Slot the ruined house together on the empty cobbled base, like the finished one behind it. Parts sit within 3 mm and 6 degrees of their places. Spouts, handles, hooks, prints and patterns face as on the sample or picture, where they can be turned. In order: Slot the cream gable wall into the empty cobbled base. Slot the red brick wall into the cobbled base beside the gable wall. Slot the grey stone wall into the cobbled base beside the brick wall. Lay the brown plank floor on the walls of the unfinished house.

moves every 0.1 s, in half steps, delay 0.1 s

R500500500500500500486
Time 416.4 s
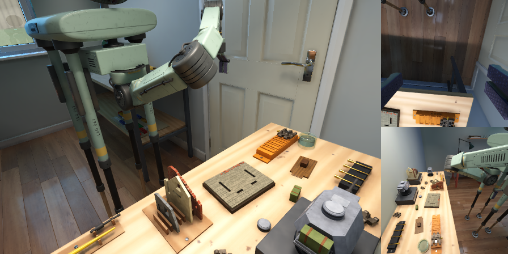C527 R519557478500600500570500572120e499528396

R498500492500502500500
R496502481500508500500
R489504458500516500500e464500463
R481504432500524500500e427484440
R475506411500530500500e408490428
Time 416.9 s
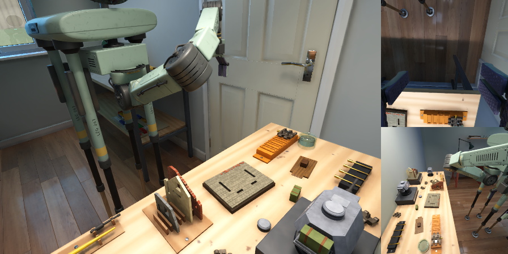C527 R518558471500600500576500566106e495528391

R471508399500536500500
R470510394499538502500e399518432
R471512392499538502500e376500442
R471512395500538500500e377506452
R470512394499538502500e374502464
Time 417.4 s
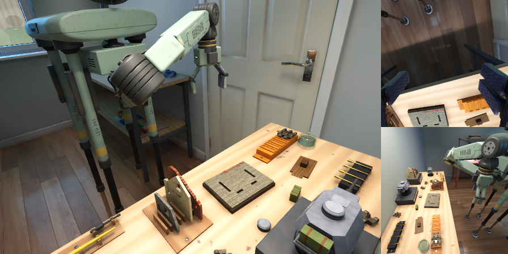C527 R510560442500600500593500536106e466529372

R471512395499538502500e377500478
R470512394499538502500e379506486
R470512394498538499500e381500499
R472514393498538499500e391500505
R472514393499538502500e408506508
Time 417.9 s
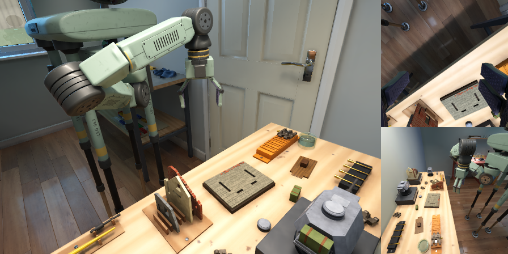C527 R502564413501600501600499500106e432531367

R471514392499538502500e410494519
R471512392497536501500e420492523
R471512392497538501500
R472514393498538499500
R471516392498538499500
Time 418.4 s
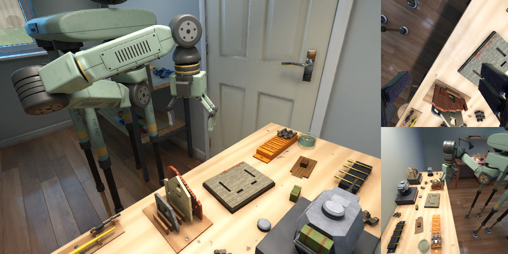C527 R493568383500600501593500464106e409532371

R471514395497538501500
R473512396499538502500
R474510399499536502500
R477508408497532501500
R483504428498524499500
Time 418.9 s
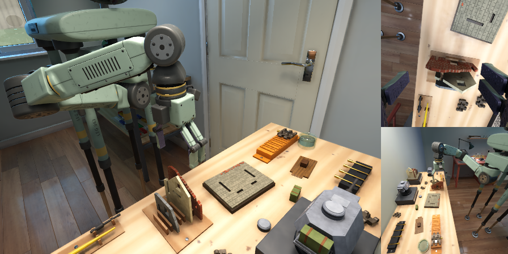C527 R485571355500600501575501434106e401535372

R491502454498516499500
R496502476497508501500
hold
R503500499
hold
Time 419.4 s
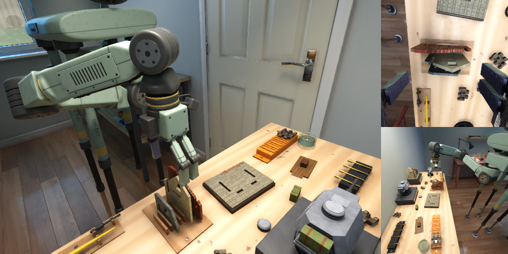C527 R483572346500600500567500426106e400536372

R500500500500500500506
R499506497
R498518492e495494504
R499534490e492484509
R499552494e487500506
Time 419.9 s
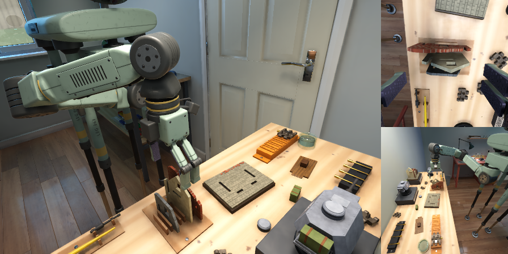C527 R483574345500600500567500426112e400536373

R498562499e488518500
R500562500
R500552500
R500540500
R500524500
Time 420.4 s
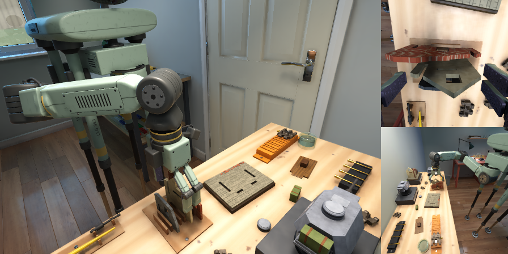C527 R483590344500600500567500426112e398539373

hold
hold
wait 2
R500500500500500500480
hold
hold
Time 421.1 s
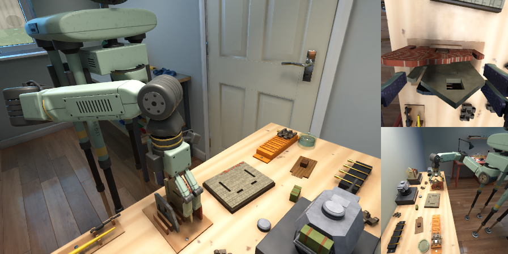C527 R483592344500600500567500426112e397541372

hold
hold
hold
hold
hold
R500486500
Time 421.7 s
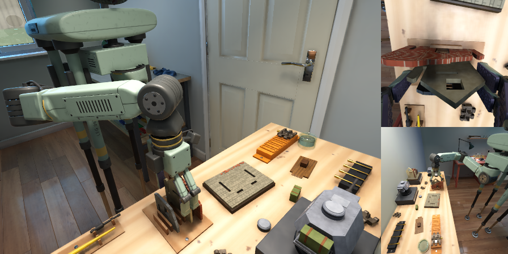C527 R483592344500600500567500426095e397541372

R500468500
R500440500
R502416501500502500500
R503400502500508500500
R505396503500516500500
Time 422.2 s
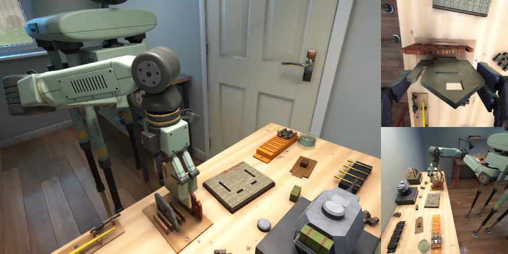C527 R483576344500600500566500425095e399535374

R513408506500534500500
R520426510500552500500
R525452513500566500500
R527476514500574500500e523480500
R528492512500578500500e521490497
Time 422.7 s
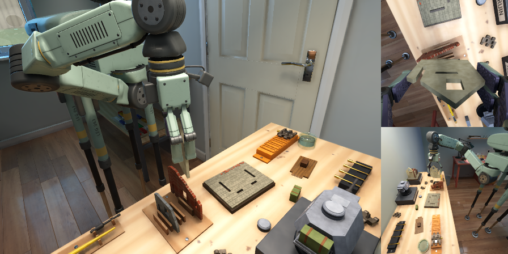C527 R487556347500600500527500404095e405520377

R529500514500578500500e520496494
R528506515500576500500e519502493
R528514515501576498500e516510489
R528524512501578498500e516512489
R527530514500578500500e514504492
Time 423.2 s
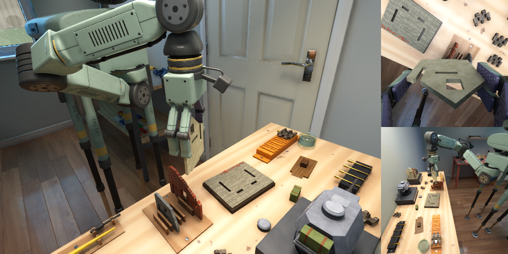C527 R495558351500600500454500411095e411520375

R528532515500578500500e516512489
R528534515500580500500e517514487
R528538515500580500500e518524483
R529536514498580499500e517514487
R529534514500576500500e517518487
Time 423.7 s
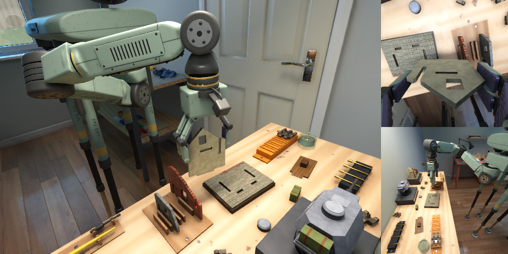C527 R503568355500600500406500466095e416524372

R527534514500578500500e519516488
R527536514501578498500e518504494
R528536515500580500500e521516489
R528534515500578500500e524518489
R528534512498576499500e520506494
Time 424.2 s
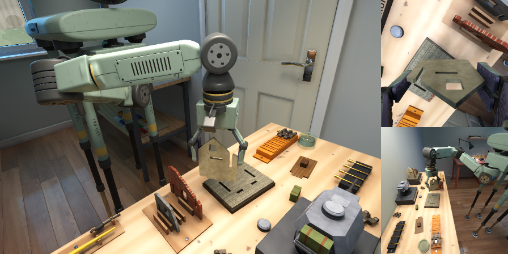C527 R511577359500600500408500539095e421527369

R525532513498572499500e521518489
R522528514500562500500e519522488
R515522510501544498500
R508512505500528500500
R503504502500512500500
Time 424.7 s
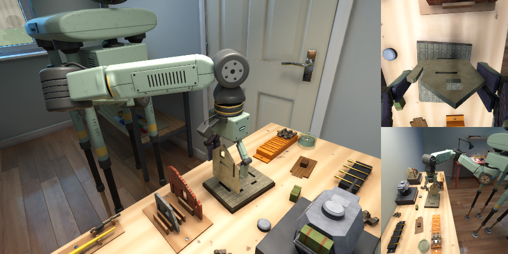C527 R517585362500600500442500582095e426531367

hold
hold
hold
R500506500
R500512500
R500514500
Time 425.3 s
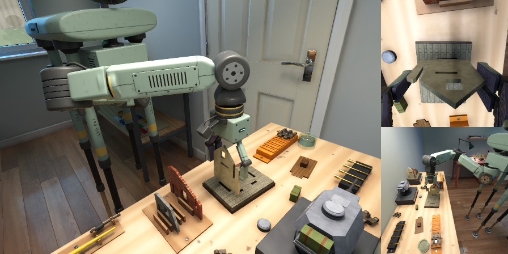C527 R517586362500600500445500583095e427531367

R500514500
R500512500
R500510500
hold
hold
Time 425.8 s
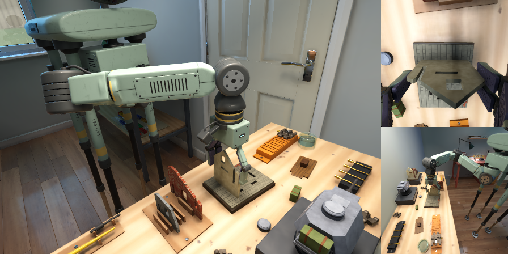C527 R517589362500600500445500583095e427532366

R500502500500500500512
hold
hold
hold
hold
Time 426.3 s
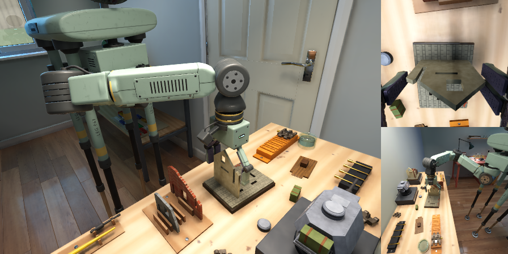C527 R517590362500600500445500583107e427532366

hold
R500498500
R500490500
R500478500
R500458500
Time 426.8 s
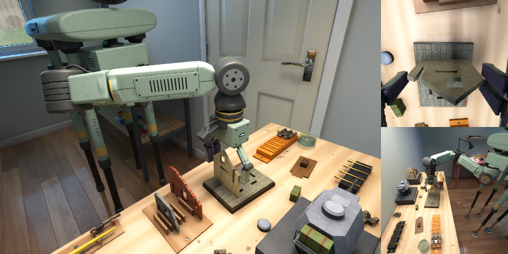C527 R517588362500600500445500583107e427532366

R500440500
R500434500
R500436500
R500452500
R500470500
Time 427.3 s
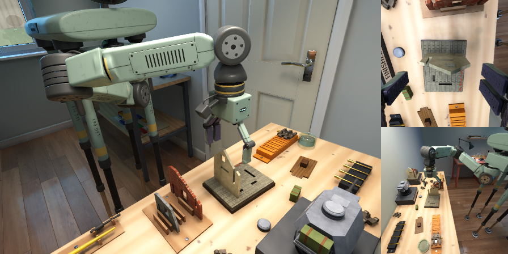C527 R517572362500600500445500583107e427525369

R500488500
hold
hold
hold
hold
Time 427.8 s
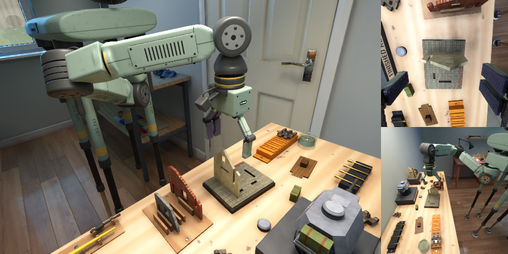C527 R517570362500600500445500583107e428523370

R497492498500494500460
R490484496500484500460
R481486493500468500460e486512496
R471492489500454500460e478522493
R462500486500442500460e469528493
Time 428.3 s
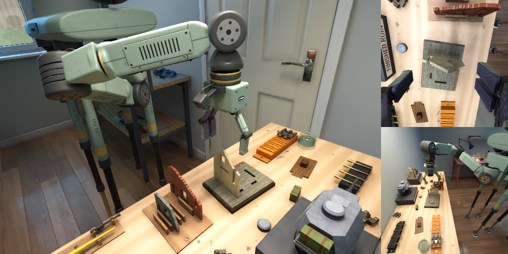C527 R514567361500600500431500572092e426524370

R455506486500430500460
R453512485500426500460
R454516483500424500460
R452518482499422502461e456512506
R451518484501422503500e457508508
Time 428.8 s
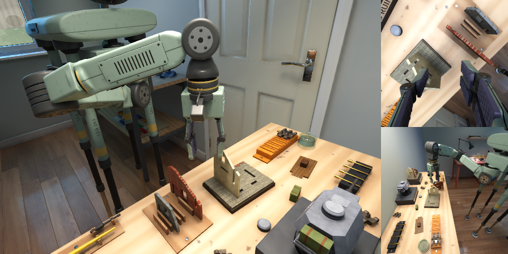C527 R501570357501600500401501513047e416533368

R453518485502424501500e457502513
R457518482500426500500e457506513
R462516486500436500500e465518507
R467514489500448500500e471510508
R478510491500466500500e479494511
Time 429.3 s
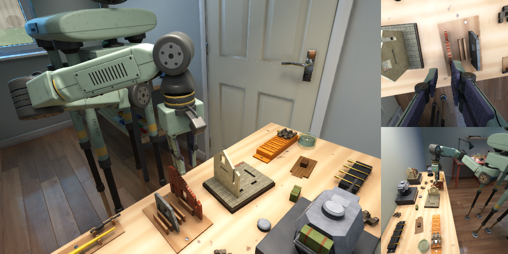C527 R490575353500600500414501449022e405536371

R486506496499478502500e486486510
Re494492506
R498502499500498500500
R500500500
hold
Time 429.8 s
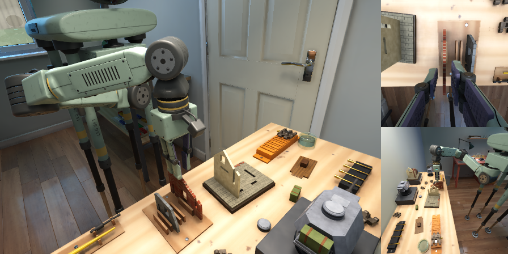C527 R487576352500600500422500437022e401535373

hold
hold
R500510500
R500524500
R500540500
R500548500
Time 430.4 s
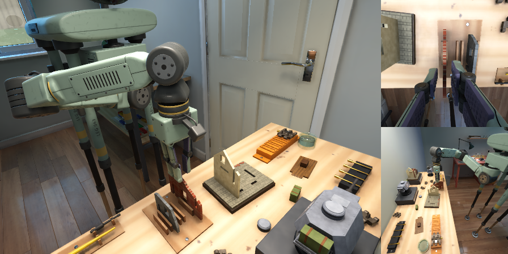C527 R487581352500600500422500437022e401537372

R499542502
R500530500
R500516500
hold
hold
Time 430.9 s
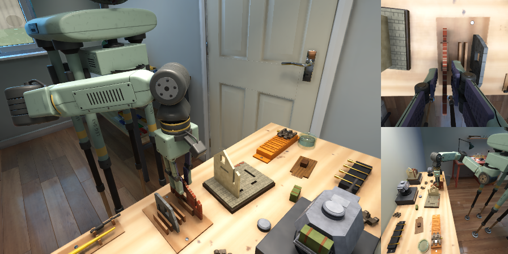C527 R487588352500600500422500437022e400540371

R500498500500500500484
hold
R500500500
hold
hold
hold
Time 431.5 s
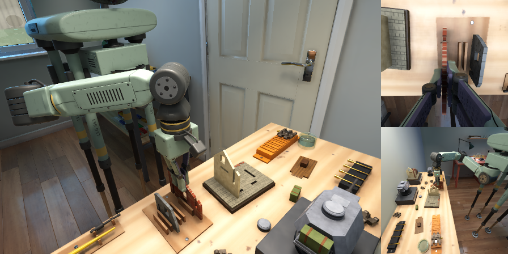C527 R487588352500600500422500437006e400540372

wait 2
R500492500
R500482500
R500466500
R503452502500496500500
R517438503500482500500
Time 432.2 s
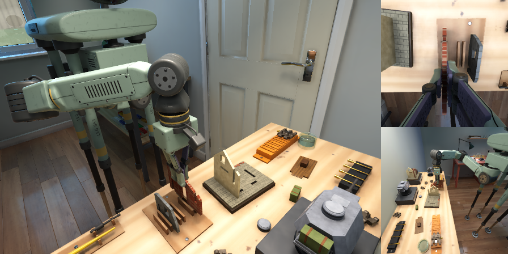C527 R487582352500600500422500437006e400538372

R533426507500466500500
R555420511500448500500
R569422515500432500500
R576426514500424500500
R578432515500422500500
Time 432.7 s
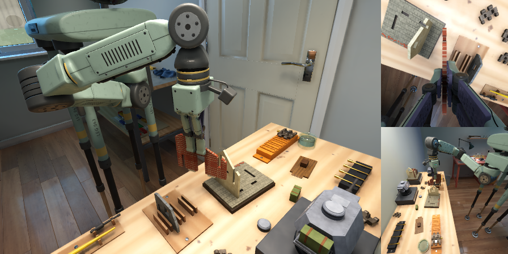C527 R500562355500600500459500409005e413530370

R577446517500422500500
R577464517500422500500
R576484514498424499500e572480505
R571504514498426499500e562486506
R556528512498440499500
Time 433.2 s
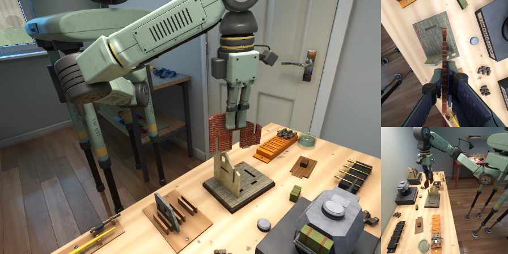C527 R521551359500600500530500405005e437526368

R542548508498458499500
R521546504500478500500
R506534501
R500518500
hold
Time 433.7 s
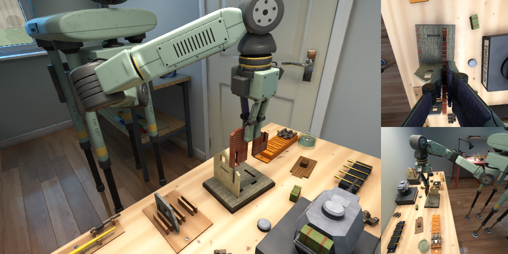C527 R529561361499600500555501416005e445530367

hold
R498510499
R498526499
R498542499
R500552500
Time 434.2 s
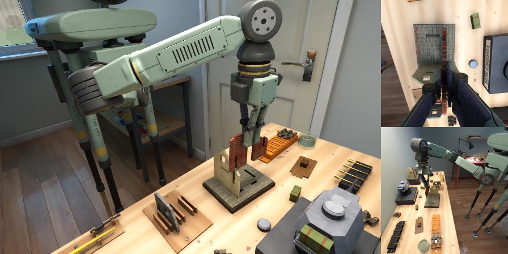C527 R528565360500600500555500416006e443532366

R500554500e483506497
R500554500e484498499
R500552500e488510497
R500546500
R500534500
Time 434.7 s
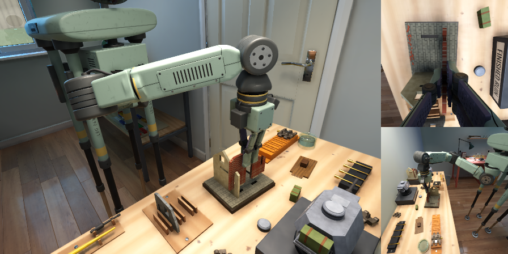C527 R529580360499600500554500416006e440535365

R500522500
R500514500
R500512500
hold
hold
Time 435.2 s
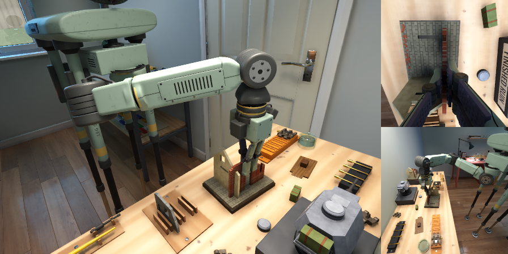C527 R529585360500600500555500416006e440539364

hold
hold
R500502500500500500516
hold
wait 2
R500500500
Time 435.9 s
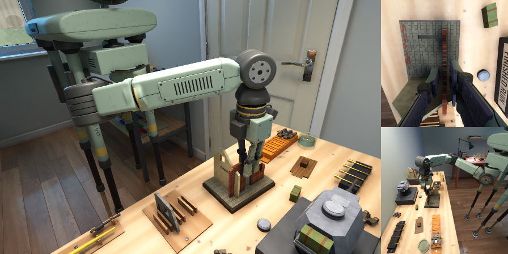C527 R529586360500600500555500416020e440539364

hold
hold
hold
R500482500
R498462499
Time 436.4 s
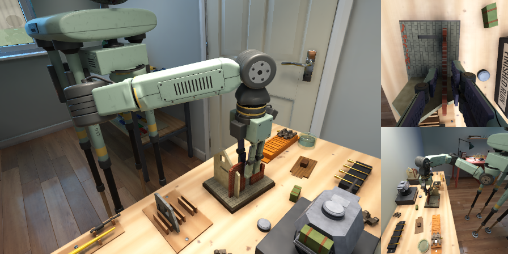C527 R528585360500600500554500416022e440539364

R496440500500502500500
R490426496500508500500
R476432490500520500500
R460446482500534500500
R440470475500550500500
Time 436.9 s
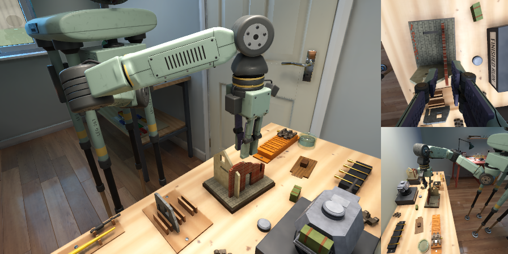C527 R524568359500600500545500411022e438531366

R427492469500560500500
R420506466500566500500
R417514467500568500500
R417528467502568501500
R416540464502570501500
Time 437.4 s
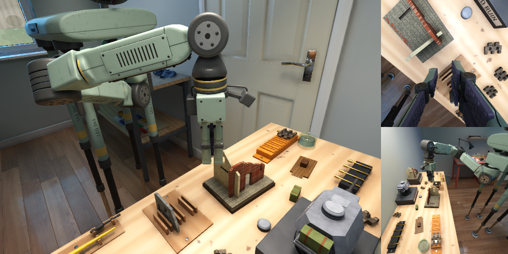C527 R504568350501600500486500401022e420527370

R416546464500570500500
R420546466500566500500
R429546470502558501500
R440544475500550500500
R460532485499534502500
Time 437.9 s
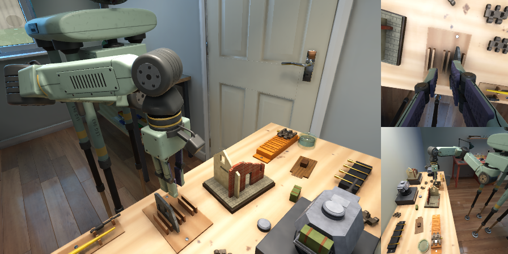C527 R482581341500600501432501427022e400529375

R474520489499522502500
R489510495
R497504498500502500500
hold
hold
R502508501
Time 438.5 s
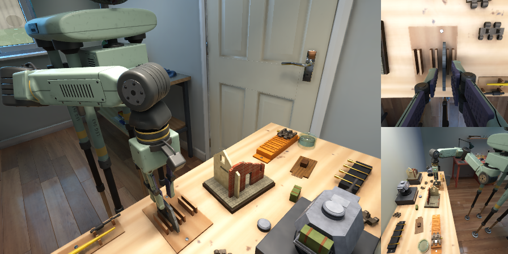C527 R477585339500600500422500437022e396531377

R502518501
R500532500
R498542499
R500538500
R500524500
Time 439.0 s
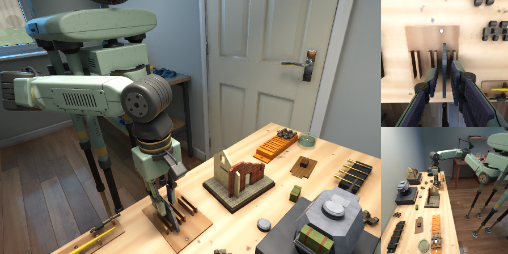C527 R477591339500600500422500437022e395533376

R500512500
hold
hold
hold
R500498500500500500484
hold
